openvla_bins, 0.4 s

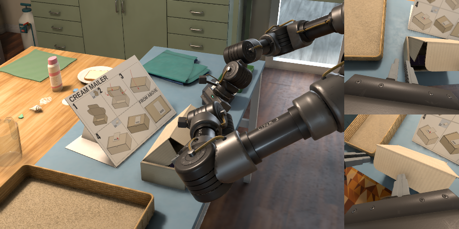R 84 33 1458, -60 77 24, -31 -50 81, 0. L 19 136 1344, -55 46 70, 53 -46 72, 16. Base. Camera 982, -1 -85 -53

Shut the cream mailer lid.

128 128 128 128 128 128 0 86 83 139 97 183 126 1 128 128 128
